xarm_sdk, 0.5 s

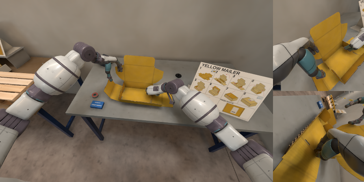R 716 -84 825, 50 -1 -86, 7 100 3, 0, tips 19 46 153, 29 64 152, 6 64 154. L 727 186 1004, -7 -21 -98, -91 42 -2, 90, tips 21 -3 153, 29 -113 155, 6 -113 154. Base. Head 3 49. Camera 153 6 1497, 65 4 -75, 6 -100 0
right.set_servo_cartesian([716.3, -84.0, 824.5, 178.1, 30.2, 175.3])
right.set_gripper_position(0)
right.move_thumb(19.3, 45.8, 153.4)
right.move_index(29.2, 63.7, 152.0)
right.move_middle(5.9, 64.5, 153.8)
left.set_servo_cartesian([727.3, 185.8, 1003.9, -178.7, -12.6, -115.1])
left.set_gripper_position(642)
left.move_thumb(21.2, -2.8, 152.9)
left.move_index(29.5, -113.2, 154.5)
left.move_middle(6.4, -112.9, 154.4)
base.move(0.0, 0.0, 0.0)
head.move(3.5, 49.2)

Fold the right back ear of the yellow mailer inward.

right.set_servo_cartesian([717.7, -87.5, 800.5, 179.2, 29.3, 175.9])
right.move_thumb(22.7, 60.9, 148.8)
right.move_index(29.8, 61.3, 151.6)
right.move_middle(6.2, 60.8, 152.1)
left.set_servo_cartesian([718.1, 262.3, 989.0, -180.0, -15.0, -101.9])
left.set_gripper_position(645)
left.move_thumb(21.3, -2.4, 152.9)
left.move_index(29.5, -112.7, 154.5)
left.move_middle(5.4, -113.7, 154.4)
